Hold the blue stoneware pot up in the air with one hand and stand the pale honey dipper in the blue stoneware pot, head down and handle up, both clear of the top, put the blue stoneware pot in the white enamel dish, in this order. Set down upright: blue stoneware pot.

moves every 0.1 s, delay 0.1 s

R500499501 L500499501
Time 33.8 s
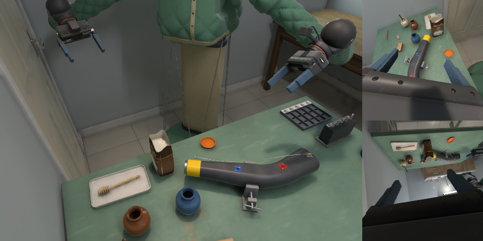C541 R412597452553559440575500566110e333610592 L571601401426558465489541591110e674627513

R502501497501502500500 L497501499
R505506491502506500493 L493504495501501500500
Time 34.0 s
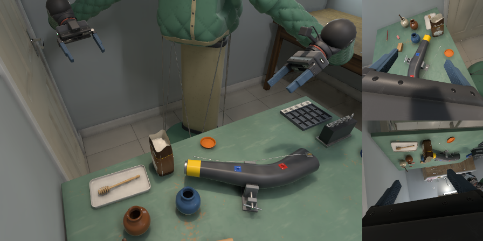C541 R412597452553559440575500566110e333610591 L571601401426558466489540591110e674627513

R508511484504510499500 L490507490502502500500
R510515478506513499488 L487510487503503500500
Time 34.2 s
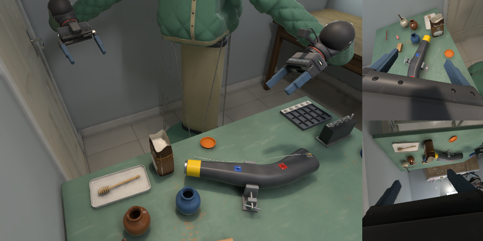C541 R414599450550560438578499562109e334612589 L569602400426558467490540591110e674626511

R512516473507515499500 L485512485503504500500
R514518471507517499495 L482514483504504501500
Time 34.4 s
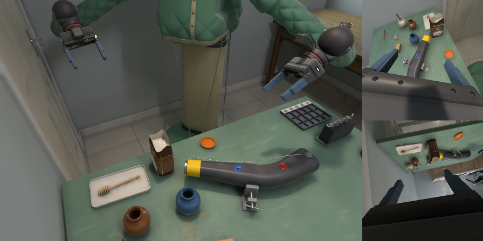C541 R416603444545563437584495554098e336617583 L566605396425559470492538592110e674625507

R515520470508519498500 L480516481504504501500
R516520470508519498494 L479517479505504500500
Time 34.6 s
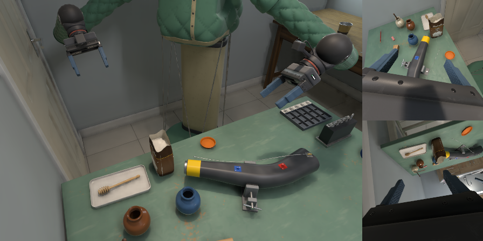C541 R419607438537566435590492543093e339622574 L562608392424559474495534594110e674623502

R515520470508519499500 L478517479505505500500
R514520471508519499495 L477517479504505501500
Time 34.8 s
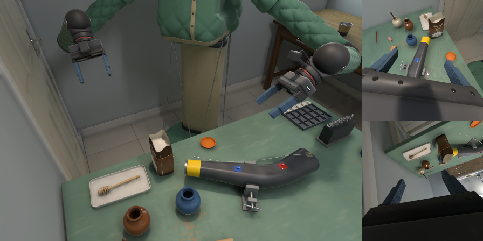C541 R422611431529570435595488530087e344629564 L558612387423560479498531595110e674621495

R514520472508518499500 L477517479504505501500
R514520472507518499495 L478517479504504500500
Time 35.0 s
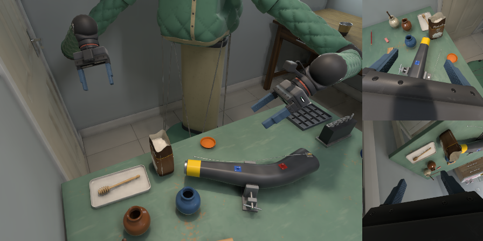C541 R425616425521573436598486516082e350634554 L553616383422560484501528596110e672619488

R515519471507519499500 L477517479505504500500
R515520472508518499495 L477517479505505500500
